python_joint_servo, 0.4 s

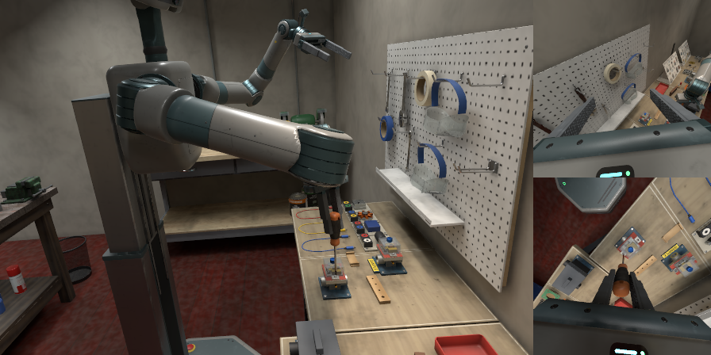R joints 76 30 -96 117 67 -94 143, 517 -136 232, 10 -17 -98, 81 58 -1, 32. L joints 65 63 -22 112 -84 74 0, 625 314 693, 63 -63 -46, -71 -71 0, 128. Torso joints 861. Base. Camera 364 -1041 700, -3 95 -32, 100 0 -9
right.servo_j([1.324, 0.527, -1.668, 2.045, 1.165, -1.641, 2.495])
right.gripper.move(0.032)
left.servo_j([1.142, 1.092, -0.385, 1.951, -1.458, 1.284, 0.005])
left.gripper.move(0.128)
torso.move(0.861)
base.move(0.000, 0.000, 0.000)

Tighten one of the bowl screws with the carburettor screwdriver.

right.servo_j([1.409, 0.625, -1.797, 2.159, 1.073, -1.405, 1.635])
right.gripper.move(0.023)
left.servo_j([1.141, 1.093, -0.385, 1.952, -1.459, 1.284, 0.004])
